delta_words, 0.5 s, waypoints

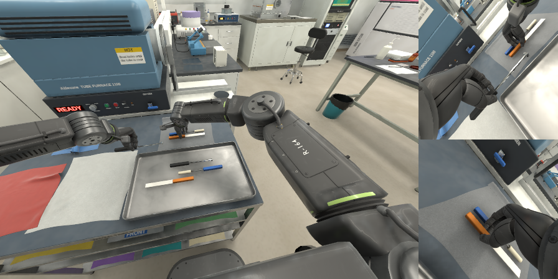R -145 486 495, 3 100 -7, -37 8 92, 8, tips 13 28 104, 17 50 105, 3 47 105, -10 45 102, -24 45 91. L -296 412 360, 0 100 0, 0 0 -100, 8, tips 13 -27 104, 17 -49 105, 3 -46 105, -10 -44 102, -23 -44 92. Base. Camera 504, 0 72 69, 100 0 0

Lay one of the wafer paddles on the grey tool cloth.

R right 1 down 4 tipaway 0 open 3t500498500i500502500m500502500r500502500l500502500 L away 1 tipaway 0 close 8t499485495i500506498m500507496r501502499l500499500 B500500500
